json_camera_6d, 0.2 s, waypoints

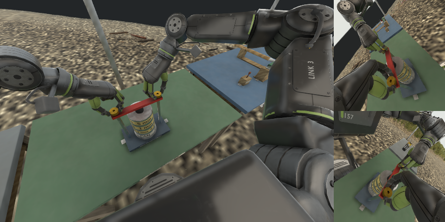R -37 -73 453, 1 62 79, -78 49 -38, 24, tips 15 27 124, 24 67 125, 6 67 125, -10 43 56, -22 42 51. L -192 -2 396, -1 61 79, -78 49 -39, 23, tips 16 -28 124, 24 -67 125, 6 -67 125, -10 -42 56, -22 -41 51. Base. Head -22 52. Camera 1291, 0 -61 -79
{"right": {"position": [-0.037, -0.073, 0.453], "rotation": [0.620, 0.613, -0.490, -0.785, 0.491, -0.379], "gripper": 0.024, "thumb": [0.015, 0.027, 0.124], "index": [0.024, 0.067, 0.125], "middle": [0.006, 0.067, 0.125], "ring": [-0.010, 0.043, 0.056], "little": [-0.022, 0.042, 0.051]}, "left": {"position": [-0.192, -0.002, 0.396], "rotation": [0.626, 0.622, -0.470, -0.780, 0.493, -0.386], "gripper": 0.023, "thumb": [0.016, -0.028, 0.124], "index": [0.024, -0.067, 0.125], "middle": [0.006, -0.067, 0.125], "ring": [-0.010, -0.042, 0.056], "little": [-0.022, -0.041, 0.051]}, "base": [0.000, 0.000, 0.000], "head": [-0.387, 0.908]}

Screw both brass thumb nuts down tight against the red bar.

{"right": {"position": [-0.038, -0.073, 0.453], "rotation": [0.289, 0.752, -0.593, -0.957, 0.232, -0.173], "gripper": 0.009, "thumb": [0.016, 0.040, 0.121], "index": [0.023, 0.061, 0.124], "middle": [0.006, 0.060, 0.123], "ring": [-0.010, 0.043, 0.056], "little": [-0.021, 0.041, 0.052]}, "left": {"position": [-0.192, -0.003, 0.396], "rotation": [0.294, 0.757, -0.583, -0.956, 0.231, -0.182], "gripper": 0.008, "thumb": [0.015, -0.044, 0.119], "index": [0.023, -0.055, 0.122], "middle": [0.006, -0.058, 0.121], "ring": [-0.010, -0.042, 0.056], "little": [-0.021, -0.041, 0.051]}, "base": [0.000, 0.000, -0.001], "head": [-0.384, 0.907]}
